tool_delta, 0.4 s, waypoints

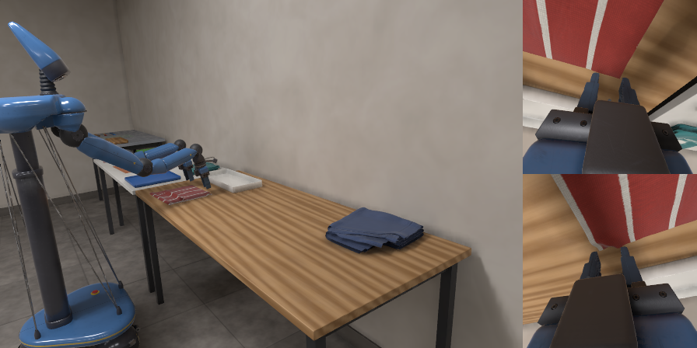R -349 574 2073, 18 98 13, -46 -4 89, 36. L -487 574 2263, 15 98 11, -68 2 74, 36. Base. Camera 628, -1 24 97, 100 5 0

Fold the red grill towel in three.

R501502539500498501500 L503500538500498500500 B500500500
